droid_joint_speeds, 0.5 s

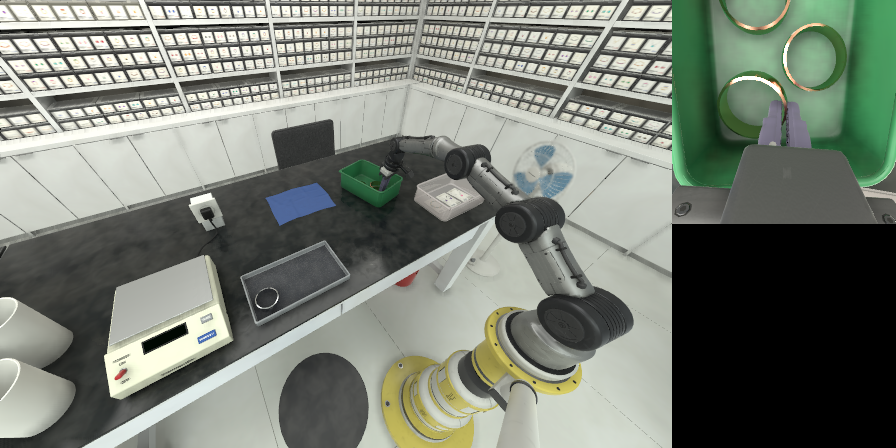R joints 11 61 11 39 1 54 -22, 676 -134 831, 25 -4 -97, 17 -98 8, 5. Camera 71 458 1410, 62 -36 -69, -51 -86 0

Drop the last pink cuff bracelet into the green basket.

[0.00, 0.01, 0.00, -0.01, 0.00, -0.01, 0.00, 0.62]
